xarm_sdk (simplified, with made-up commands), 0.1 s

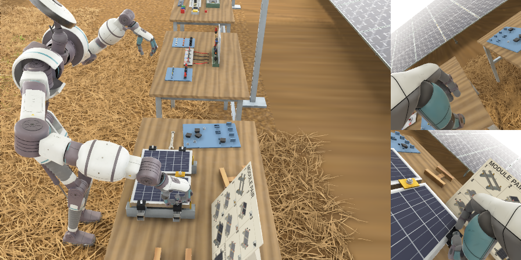R 727 -654 118, 0 -1 -100, 94 35 0, 5, tips 24 40 133, 26 77 136, 9 54 92. L 444 524 291, 0 1 -100, -100 0 0, 40, tips 21 -28 153, 33 -89 155, 9 -88 155. Base. Camera 807 -1739 1232, -1 83 -56, 100 3 2
right.set_servo_cartesian([727.3, -654.1, 117.9, -180.0, 0.5, 110.3])
right.set_gripper_position(39)
right.move_thumb(24.2, 39.8, 133.5)
right.move_index(26.2, 76.9, 135.9)
right.move_middle(8.7, 54.4, 92.3)
left.set_servo_cartesian([444.1, 524.0, 290.6, -179.7, 0.3, -90.1])
left.set_gripper_position(285)
left.move_thumb(21.0, -28.1, 153.2)
left.move_index(33.4, -88.8, 154.7)
left.move_middle(8.6, -88.1, 154.7)
base.move(0.0, 0.0, 0.0)

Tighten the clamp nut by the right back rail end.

right.set_servo_cartesian([728.3, -653.7, 117.9, -180.1, 0.0, 127.3])
right.set_gripper_position(41)
right.move_thumb(23.5, 39.5, 133.3)
right.move_index(25.9, 76.8, 135.8)
right.move_middle(8.7, 54.5, 92.5)
left.set_servo_cartesian([444.6, 523.6, 290.3, -179.8, 0.3, -90.1])
left.set_gripper_position(284)
left.move_thumb(21.1, -28.2, 153.2)
left.move_index(33.4, -89.0, 154.8)
base.move(0.1, 0.1, 0.0)
